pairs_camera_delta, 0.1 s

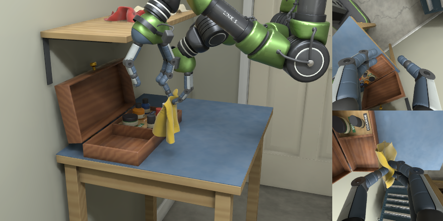R 22 -36 1230, -16 91 38, 92 28 -27, 0, tips 0 -6 142, 12 8 145, -12 8 145. L -40 -75 991, -4 94 35, -89 12 -44, 45, tips 0 31 146, 12 -30 146, -12 -31 146. Base. Camera 559, 0 -94 -33

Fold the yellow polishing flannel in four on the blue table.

R: position x=-7 y=+0 z=+3 rotation rx=+0.5 ry=-0.3 rz=+0.9 grip=+1 thumb thumb_x=+0 thumb_y=+19 thumb_z=-12 index index_x=+0 index_y=-18 index_z=-9 middle middle_x=+0 middle_y=-17 middle_z=-8 | L: position x=+0 y=+1 z=+0 grip=+1 thumb thumb_x=+0 thumb_y=+0 thumb_z=+0 index index_x=+0 index_y=+0 index_z=+0 middle middle_x=+0 middle_y=+0 middle_z=+0
